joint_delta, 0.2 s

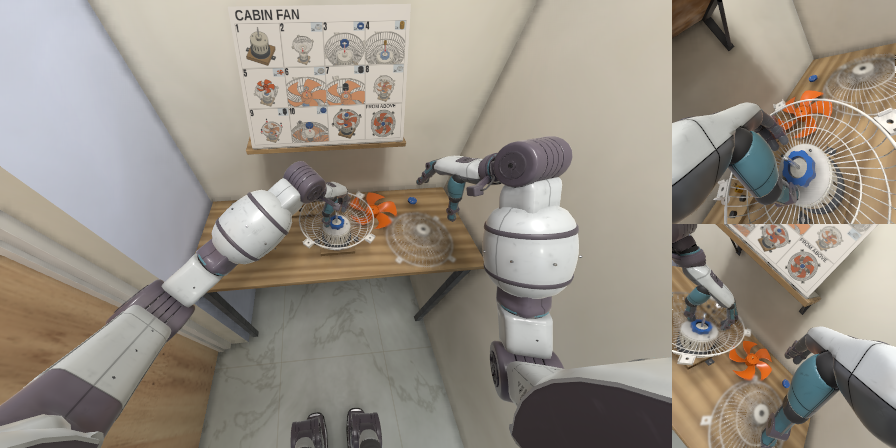R joints 26 24 13 129 37 -99 -7, 579 -337 278, 12 -2 -99, 95 28 11, 119, tips 21 -14 152, 30 130 154, 6 130 155. L joints 52 23 -50 103 33 -74 19, 668 -50 128, 0 1 -100, -80 59 1, 69, tips 19 -11 153, 34 -100 154, 9 -100 154. Torso joints 539. Base. Head -5 51. Camera 141 -6 731, 62 -6 -78, -9 -100 0

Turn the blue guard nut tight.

Rt500500500i500500500m500500500 L503502506491501504499490t499490500i500500500m500500500 B500500500 E500500
